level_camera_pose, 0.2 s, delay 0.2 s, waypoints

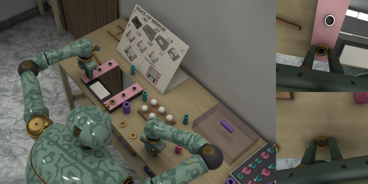R 71 1424 747, 0 100 -1, 80 -1 -60, 30. L -260 1386 1185, 0 100 -1, 61 0 -79, 31. Base. Camera 1438, 0 79 61, 100 0 0
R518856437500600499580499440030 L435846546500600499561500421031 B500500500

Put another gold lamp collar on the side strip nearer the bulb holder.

R518856437499600499580500440022 L435846546499600499561500421022 B500501500
